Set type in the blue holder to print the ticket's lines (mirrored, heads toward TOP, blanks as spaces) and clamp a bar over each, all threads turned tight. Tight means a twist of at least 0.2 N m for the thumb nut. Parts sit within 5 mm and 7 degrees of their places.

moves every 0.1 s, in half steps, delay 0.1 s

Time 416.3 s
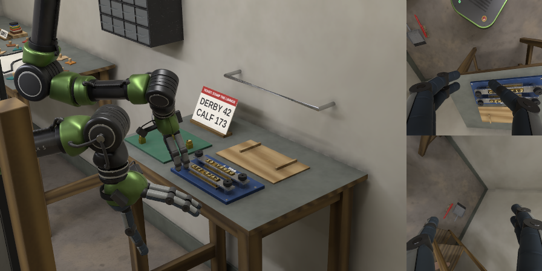C524 R476665510567574492574433491126t500425646i512574647m488574647e367623523 L476685625521598495467512594050t500534645i512467646m488467647e388627637

hold
hold
hold
hold
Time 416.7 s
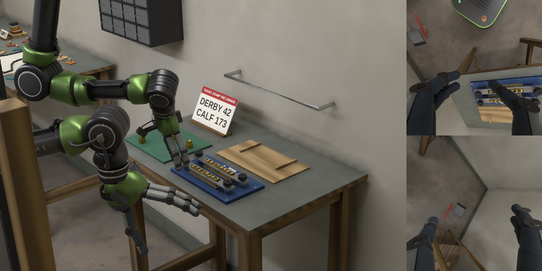C524 R476665510567574492574433491126t500425646i512574647m488574647e367623523 L476685625521598495467512594050t500534645i512467646m488467647e388627637

done
